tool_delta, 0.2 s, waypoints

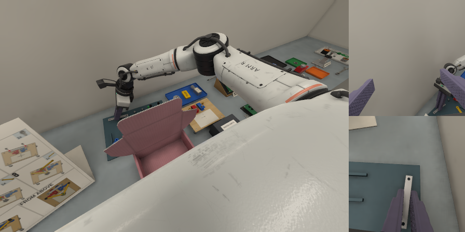R -296 486 349, -47 87 -16, -32 0 95, 13. L -425 -4 68, 11 28 95, 98 13 -15, 128. Base. Head -30 54. Camera 509, 0 81 58, 100 0 0

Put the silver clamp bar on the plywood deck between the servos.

R504499481500500499487 B500500500
